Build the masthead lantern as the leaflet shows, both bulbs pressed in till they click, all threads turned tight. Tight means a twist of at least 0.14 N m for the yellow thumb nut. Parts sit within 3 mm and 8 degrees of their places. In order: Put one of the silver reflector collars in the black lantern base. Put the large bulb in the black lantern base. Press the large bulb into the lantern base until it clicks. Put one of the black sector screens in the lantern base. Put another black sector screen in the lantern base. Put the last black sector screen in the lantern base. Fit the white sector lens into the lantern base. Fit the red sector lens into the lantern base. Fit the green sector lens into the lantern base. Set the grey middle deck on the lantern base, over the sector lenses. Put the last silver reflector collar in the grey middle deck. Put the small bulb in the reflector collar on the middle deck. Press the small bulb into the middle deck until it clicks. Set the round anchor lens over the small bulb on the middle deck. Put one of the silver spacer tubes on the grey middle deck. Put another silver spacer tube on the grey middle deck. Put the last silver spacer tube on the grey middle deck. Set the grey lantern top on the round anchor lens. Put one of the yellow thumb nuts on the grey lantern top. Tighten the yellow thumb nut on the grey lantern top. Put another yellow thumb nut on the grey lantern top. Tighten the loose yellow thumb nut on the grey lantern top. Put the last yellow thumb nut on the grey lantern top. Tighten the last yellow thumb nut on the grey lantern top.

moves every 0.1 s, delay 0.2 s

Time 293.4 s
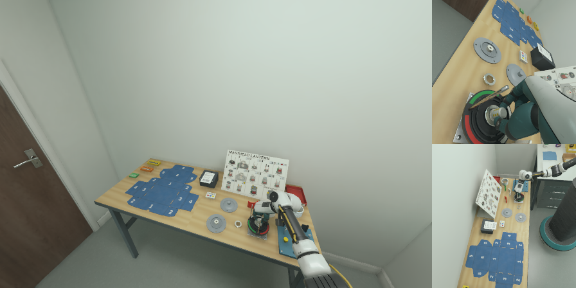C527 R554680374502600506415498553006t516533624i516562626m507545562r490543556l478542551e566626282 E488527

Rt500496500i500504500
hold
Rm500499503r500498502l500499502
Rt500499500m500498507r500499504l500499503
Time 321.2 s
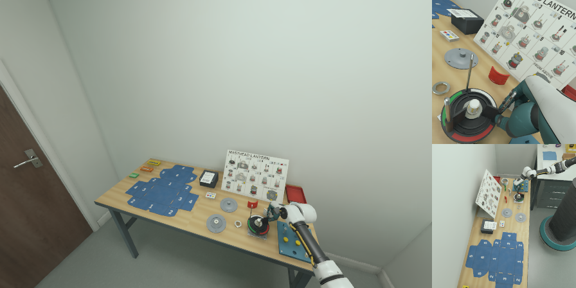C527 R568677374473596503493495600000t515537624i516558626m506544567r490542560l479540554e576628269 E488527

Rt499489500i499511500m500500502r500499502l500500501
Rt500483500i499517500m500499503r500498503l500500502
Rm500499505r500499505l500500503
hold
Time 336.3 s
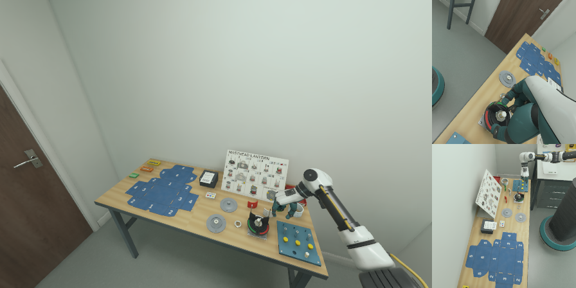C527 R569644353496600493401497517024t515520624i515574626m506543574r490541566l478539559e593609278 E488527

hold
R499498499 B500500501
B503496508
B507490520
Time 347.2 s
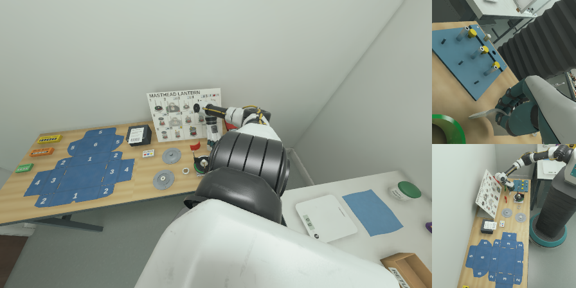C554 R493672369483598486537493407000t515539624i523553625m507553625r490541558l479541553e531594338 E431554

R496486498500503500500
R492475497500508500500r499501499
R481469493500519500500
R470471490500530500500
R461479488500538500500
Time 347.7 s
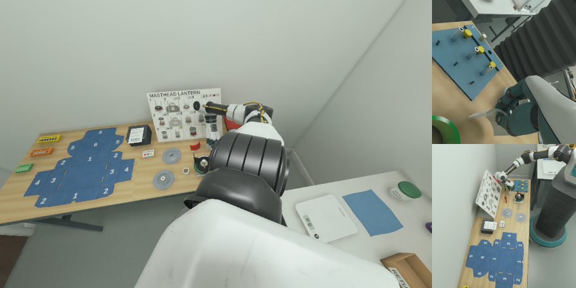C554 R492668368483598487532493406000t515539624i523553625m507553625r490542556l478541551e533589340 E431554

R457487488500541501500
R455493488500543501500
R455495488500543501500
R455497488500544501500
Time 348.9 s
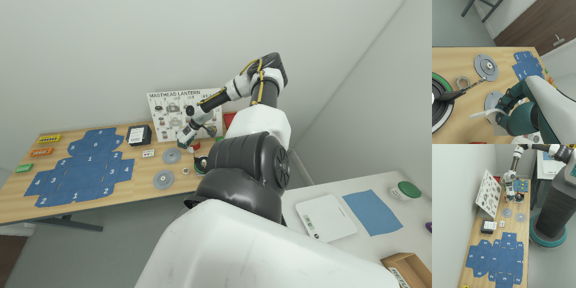C554 R455659360483598512420493440000t515539624i523553625m507553625r489543556l478542551e534557350 E431554

R491498497501508500500
R491499497500509500500
R491498497500510501500
R493498497500511501500
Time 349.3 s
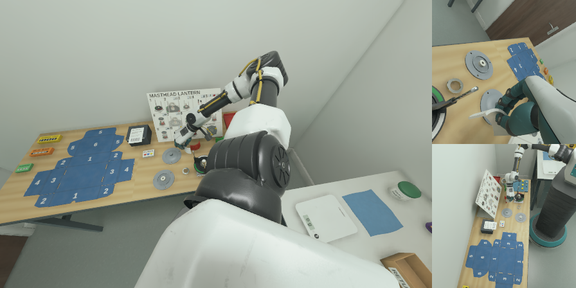C554 R452659360485598515414494450000t515539624i523553625m507553625r489543556l478542551e534557350 E431554

R494498496501512501500
R494498496501514500500
R494498497500514500500
R494498498500514500500
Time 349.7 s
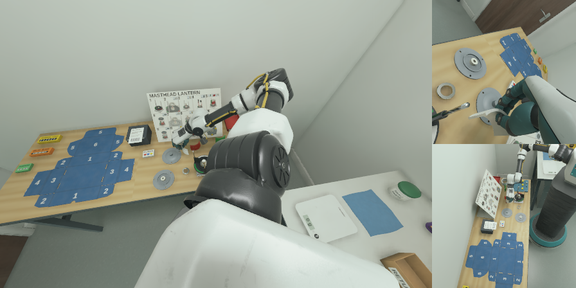C554 R449659359486598517407493463000t515539624i523553625m507553625r489543556l478542551e541567346 E431554

R496499498501515500500
R500499499501520500500
R504500501501525500500
R508500502500528500500
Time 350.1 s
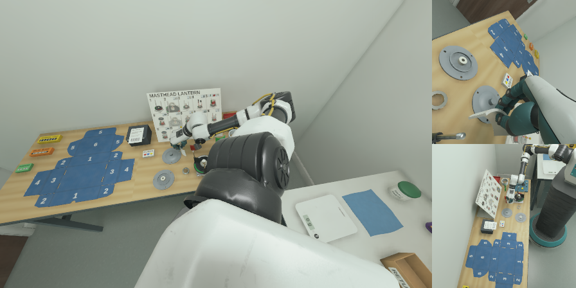C554 R448659359490598519402493482000t515539624i523553625m507553625r489543556l478542551e547581338 E431554

R515500503500533500500
R522500505501538500500
R526501507501541500500
R527501507501542500500
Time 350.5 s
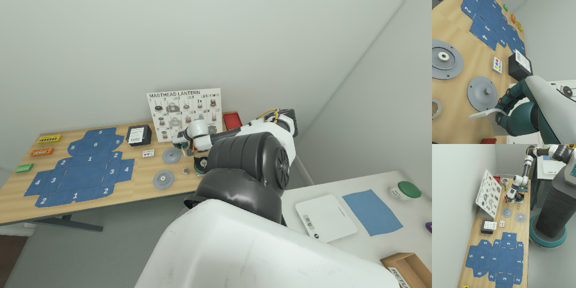C554 R451660360498598521402494520000t515539624i523553625m507553625r489543556l478542551e551590331 E431554

R527501508500543500500
R527501508500543500500
R526501507500542499500
R525502504500539499500
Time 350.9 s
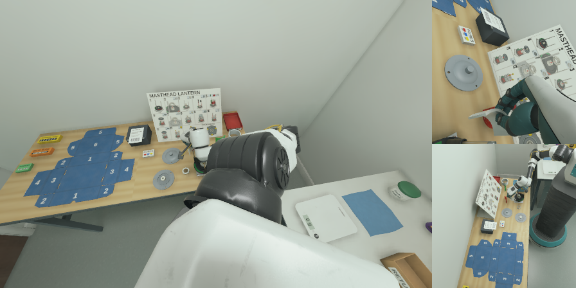C554 R463660363510598519429493570000t515539624i523553625m507553625r489543556l478542551e553600320 E431554

R522502496500532499500
R517503487500522499500
R511503477500512499500
R507503473
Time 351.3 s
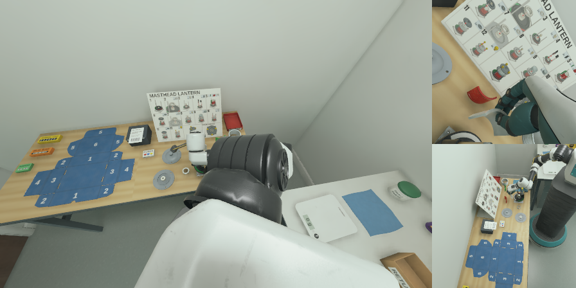C554 R474661364518598512474493596000t515539624i523553625m507553625r489543556l478542551e549610312 E431554

R503501480500501499500
R500500491
R499500498500500499500
hold
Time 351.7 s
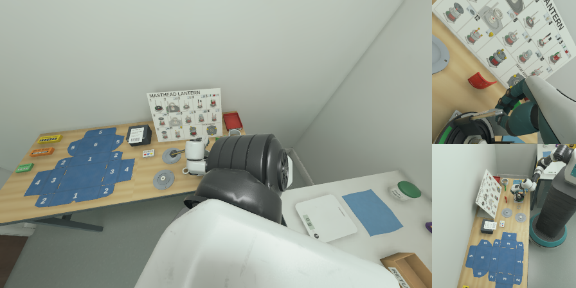C554 R477663355519598510485493599000t515539624i523553625m507553625r489543556l478542551e549616301 E431554

R499499500
hold
hold
hold
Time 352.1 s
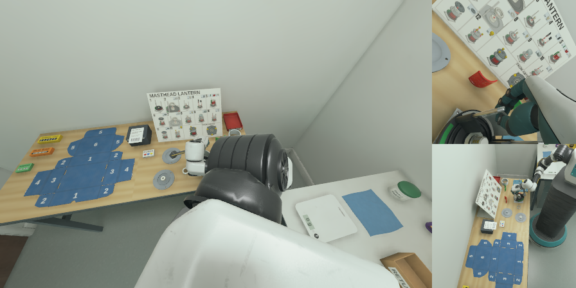C554 R478663355520597510485493599000t515539624i523553625m507553625r489543556l478542551e548617300 E431554

hold
R499499497
R499499495
R500499493
R500500493
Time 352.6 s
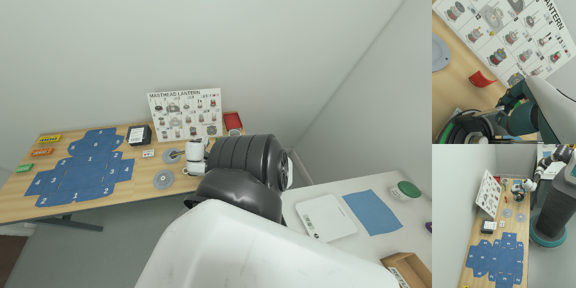C554 R478663354520597510484493599000t515539624i523553625m507553625r489543556l478542551e548617300 E431554

R499502495
R498504498
R498505500
R499505499
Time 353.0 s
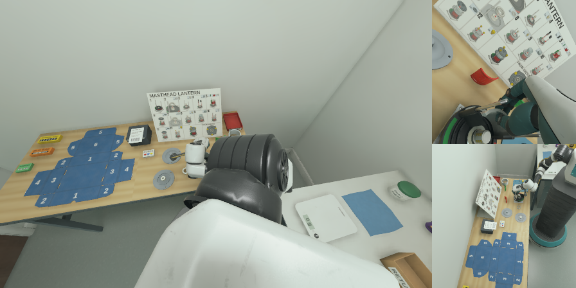C554 R478664353520597510485493599000t515539624i523553625m507553625r489543556l478542551e548618297 E431554

R499503499
R499501499
hold
hold
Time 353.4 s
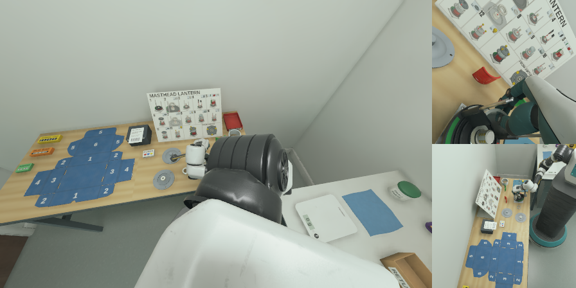C554 R478666353520597510484493599000t515539624i523553625m507553625r489543556l478542551e548619295 E431554

hold
Rt502513495i499494498
R498499500
hold
R498499500
hold
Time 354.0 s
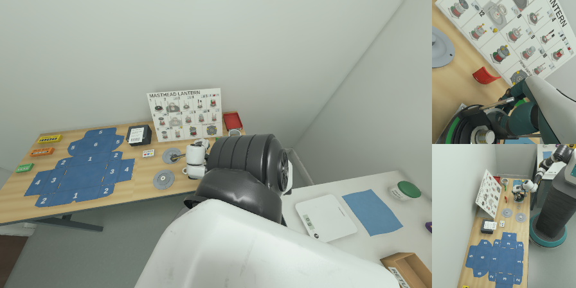C554 R478666353520597510485493599000t516540624i524553625m507553625r489543556l478542551e548619295 E431554

hold
Rt501508497i499496498m499495498
Rt500502500i500499500m500499500
Rt500499500i500502500m500502500
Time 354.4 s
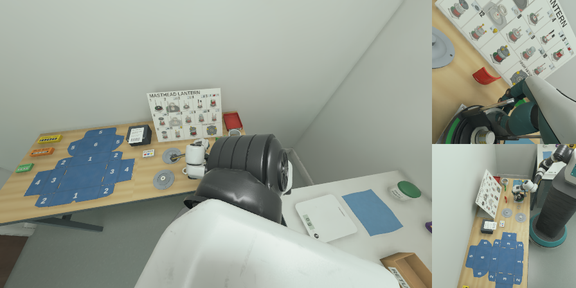C554 R478666353520597510484493599000t516540624i524553625m507553625r489543556l478542551e547619296 E431554

Rt500497500i500504500m500504500
Rt500494500i500508500m500508500r500500501l500500501
Rt500493500r500500503l500499504
Rt500496500r500499504l500499503
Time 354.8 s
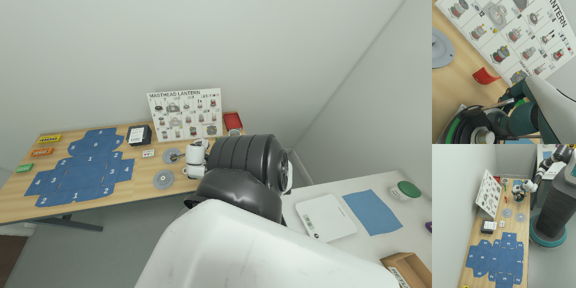C554 R478666353520597510484493599003t515537624i524555625m507555625r489543556l478542551e547619296 E431554

Rt500499500r500498506l501498505
Rr500499504l501500503
Rr500501503l500500503
R499495500r500500502l500500502
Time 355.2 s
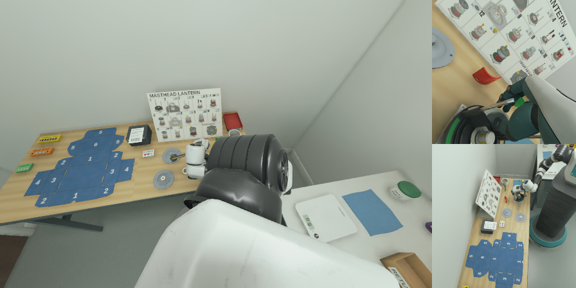C554 R478666353520597510484493599015t515532624i524562626m507562625r490541560l478540555e547619296 E431554

R498484500r500500502
R497474505l501500501
R495473517r500500501l501500501
R490480525500498500500r500499501
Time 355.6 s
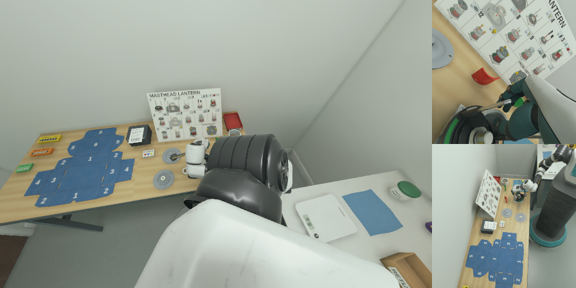C554 R478664353520597510485493599015t515532624i524562626m507562625r490541564l478540558e548618297 E431554

R479488523500492500500l500499501
R465496512500485500500r500499501
R450501496500477501500
R439504483500470501500
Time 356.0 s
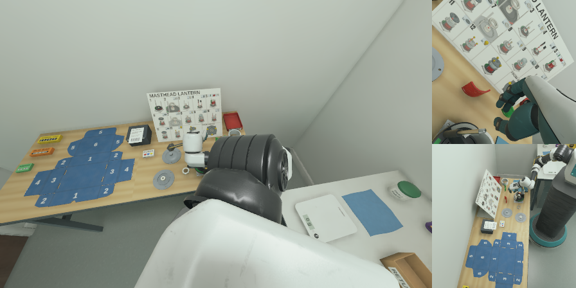C554 R474656361520597510480493598015t515532624i524562626m507562625r490540565l479539559e547611311 E431554

R434506476500466501500
R433507475500465501500
R432508476499465502500
R433508477499465502500
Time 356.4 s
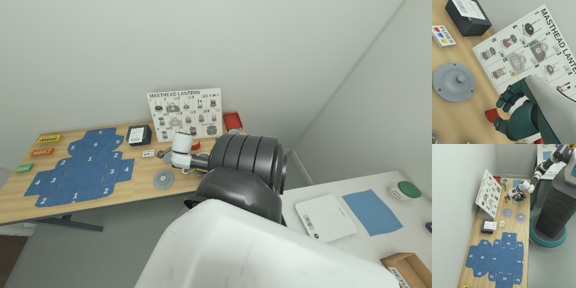C554 R452657357514598516446494584015t515532624i524562626m507562625r490540566l478539560e532624300 E431554

R435507477499466502500
R439506478499468501500
R451504482499475501500
R465503487499482501500
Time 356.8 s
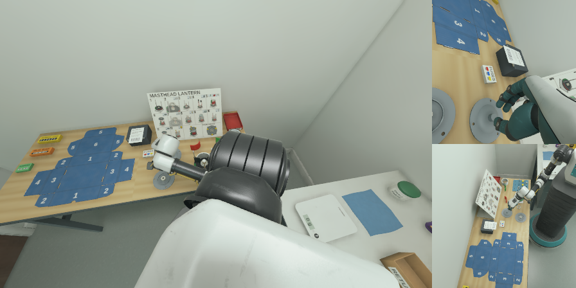C554 R426661348504598519414494550015t515532624i524562626m507562625r490540566l478539560e514631291 E431554

R482502492500490501500
hold
hold
hold
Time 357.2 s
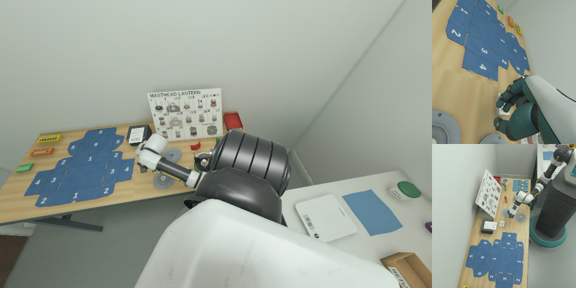C554 R410663343498598519403493525015t515532624i524562626m507562625r490540566l478539560e502631290 E431554

hold
hold
R501498499
hold
R501499499
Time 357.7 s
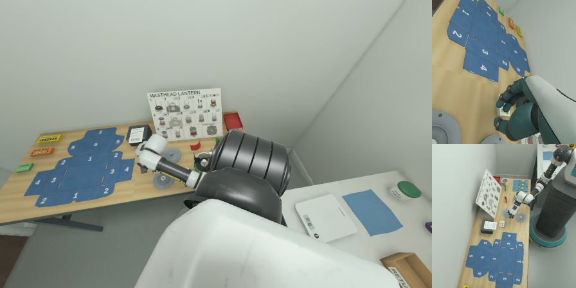C554 R410663343498598519403493525015t515532624i524562626m507562625r490540566l478539560e502631290 E431554

hold
hold
hold
B503501507
B510504523
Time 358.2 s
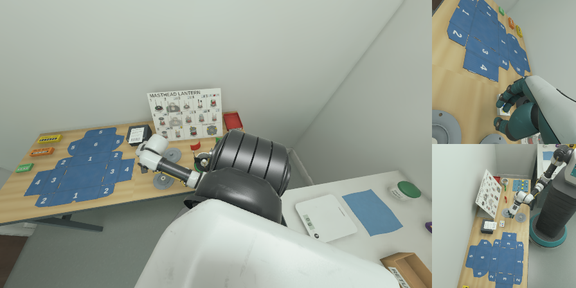C554 R411663343498598519403493525015t515532624i524562626m507562625r490540566l478539560e503631290 E431554

B518507541
B523509552
R495500499 B525509554
B521508547
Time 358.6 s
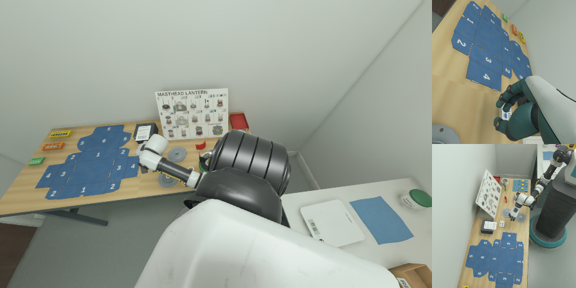C554 R410662343497598519403492525015t515532624i524562626m507562625r490540566l478539560e500631290 E431554

B514505532
hold
hold
hold
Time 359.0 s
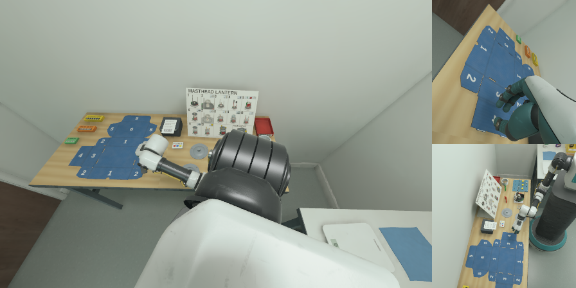C554 R412663343498598519403494525015t515532624i524562626m507562625r490540566l478539560e505631289 E431554

hold
hold
hold
hold
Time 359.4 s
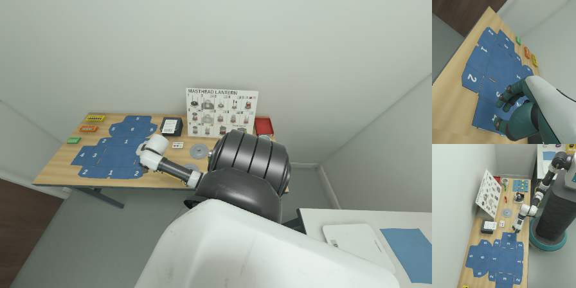C554 R410662343497598519403493525015t515532624i524562626m507562625r490540566l478539560e502631290 E431554

hold
hold
R513499503500493500500t500497500i499502500m499502500
R525499507500485500500i499503500m499503500
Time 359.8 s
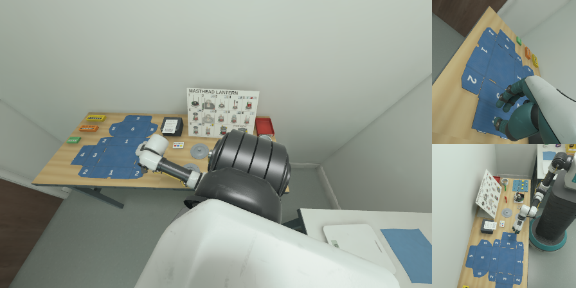C554 R411663343498598519403493525015t515532624i524562626m507562625r490540566l478539560e503631290 E431554

R538500511499477500500m500502500
R543499513499473500500i500501500
R546499513499472500500
R544499512498473500500
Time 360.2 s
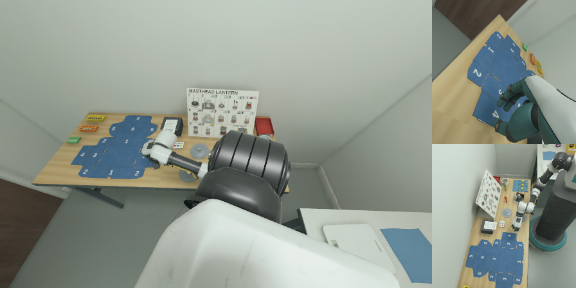C554 R419663346495598518401493508020t515529624i523565626m506565625r490540566l478539560e516628301 E431554

R543499511498473500500
R540499511498475500500
R538499511499476499500
R536500512499477499500
